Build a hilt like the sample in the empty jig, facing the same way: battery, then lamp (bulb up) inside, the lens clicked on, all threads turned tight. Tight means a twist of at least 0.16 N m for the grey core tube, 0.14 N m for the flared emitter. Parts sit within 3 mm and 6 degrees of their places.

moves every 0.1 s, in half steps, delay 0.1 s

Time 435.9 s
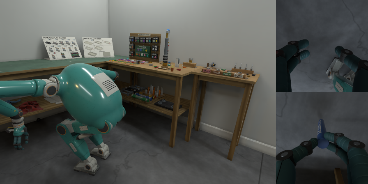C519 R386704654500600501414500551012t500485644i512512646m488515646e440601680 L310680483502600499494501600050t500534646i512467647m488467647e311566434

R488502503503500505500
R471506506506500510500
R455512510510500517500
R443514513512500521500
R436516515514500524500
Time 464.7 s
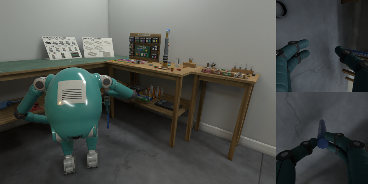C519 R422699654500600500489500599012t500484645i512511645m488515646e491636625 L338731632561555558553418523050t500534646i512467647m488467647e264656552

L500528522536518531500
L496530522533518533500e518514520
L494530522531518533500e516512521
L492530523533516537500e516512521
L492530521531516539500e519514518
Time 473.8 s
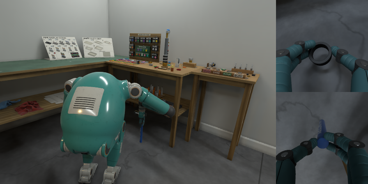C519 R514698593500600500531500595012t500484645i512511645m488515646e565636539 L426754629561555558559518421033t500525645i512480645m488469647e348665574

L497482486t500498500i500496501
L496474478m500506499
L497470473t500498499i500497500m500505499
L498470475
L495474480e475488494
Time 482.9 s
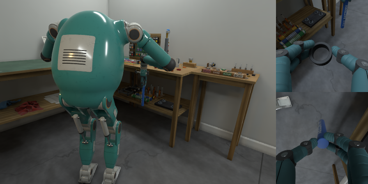C519 R515599593501600501531499595012t500484644i512511645m488515646e555543530 L435585617583554512502519402035t500526645i512478645m488469647e324540572

R499492498498500501500e495492498 Le502492495
R499494498 L500496500
R500498500
L500498500
hold
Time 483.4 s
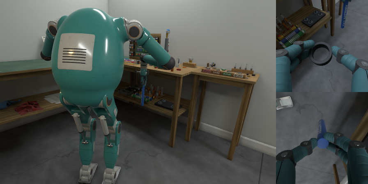C519 R514599593500600499531501595012t500484644i512511645m488515646e554540529 L435585616583554512502518402035t500526645i512478645m488469647e325538571

hold
R501494502 L501494502
R499478504502500499500e496490499 L499478504e501488497
R501458508504500499500e490472495 L500456506504500499500e506468492
R501442508e485456493 L502440506e508452487
R501440504502500499500e484452491 L501442502503500501500e511450483
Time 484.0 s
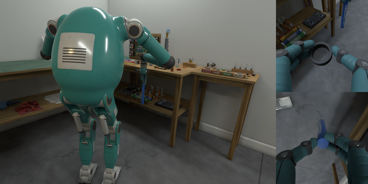C519 R515594594501600501530499595012t500484644i512511645m488515646e553538529 L435579617583554512502519402035t500526645i512478645m488469647e325534570

R499448498e483456489 L500450500e511454483
R499462496e479462488 L499464496498500501500e514460480
R497484491496500501500e474472486 L499486492496500501500e519472474
R499504490494500502500e479492488 L500508489494500502500
R499512492 L500514494
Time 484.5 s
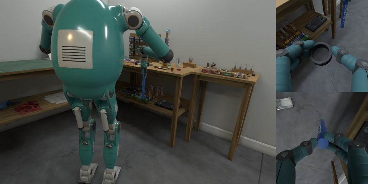C519 R515582594500600502531498595012t500484644i512511645m488515646e548527526 L435568617583554513502520402035t500526645i512478645m488469647e329523565

hold
hold
L501490502502500499500
R504490499 L502488499
R513474495 L506470494
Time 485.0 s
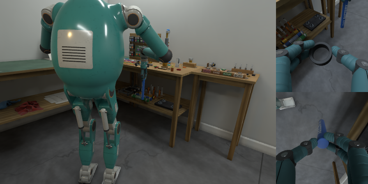C519 R514584593500600499531501595012t500484644i512511645m488515646e546528525 L435570616583555512502518402035t500526645i512478645m488469647e330523564

R526454489 L515444488
R540434482 L523418481
R551420476 L527400475502498499500
R555414474e556436478 L529394473
R556412474e563416480 L528394471499498498500
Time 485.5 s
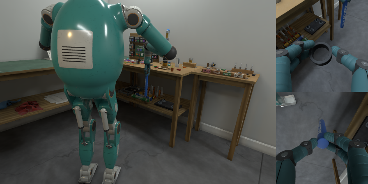C519 R522571589500600500531500595012t500484644i512511645m488515646e553522521 L439554612583554512503518402035t500526645i512478645m488469647e327517568

R555412476e560406477 L530394472499498498500
R553412475e546416473 L530392472500498500500
R555410474e535428468 L530392472500498500500
R556414474e534414465 L530394472
R555414474e532406463 L530394472499498498500
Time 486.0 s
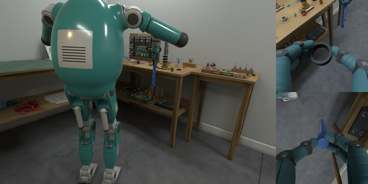C519 R537548582500600500530500595012t500484644i512511645m488515646e567500514 L447526605583554514505518402035t500526645i512478645m488469647e329509576

R555410474e523412462 L530392470
R554414472500500500500 L528396471
R555412476 L527402474
R556416474e504414463 L522426477500500500500
R556414474e501410460 L514450486
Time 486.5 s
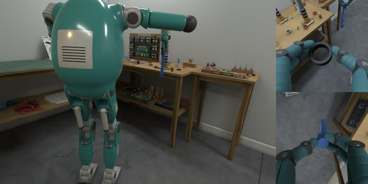C519 R551525575500600501530499595012t500484644i512511645m488515646e573478504 L455499597583554515506518402035t500526645i512478645m488469647e339497587

R553414475e497436467 L506474494
R547420477e496470476 Le505498502
R538440480e495480480
R525466487e497482491
R511476496e497484492
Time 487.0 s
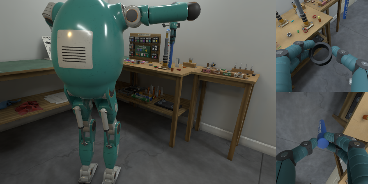C519 R564505568500600500530500595012t500484644i512511645m488515646e572464496 L457493595583554515506518402035t500526645i512478645m488469647e342494590

hold
R500500500
hold
hold
hold
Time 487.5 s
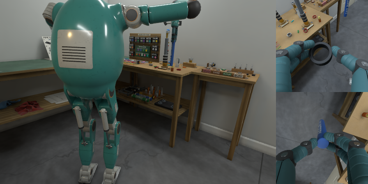C519 R566502568500600500530500595012t500484644i512511645m488515646e572461495 L457492595583554515506518402035t500526645i512478645m488469647e342493590

hold
L501498502
hold
L500500500
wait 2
B503499500
B510495499
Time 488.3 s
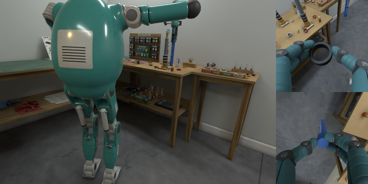C519 R566502568500600500530500595012t500484644i512511645m488515646e572461495 L457492596583554515506518402035t500526645i512478645m488469647e342493590

R501500502500502500500 B519490499
B529485498
B537481498
B544477497
B550474497
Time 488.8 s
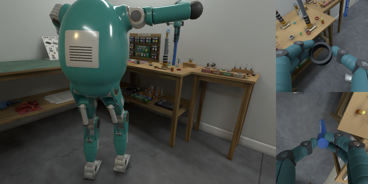C519 R574502577501600500531499595012t500484644i512511645m488515646e579462505 L465492606583554515505518402035t500526645i512478645m488469647e350493601

B555471496
B559469496
B561468496
B562468496
B561468496
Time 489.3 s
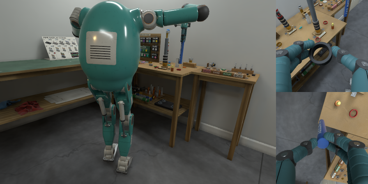C519 R594502603500600500533500595012t500484644i512511645m488515646e599462530 L486492633583554513504518402035t500526645i512478645m488469647e371493629

B558470496
B555471496
R499498498 B550474496
B543477497
B536482498
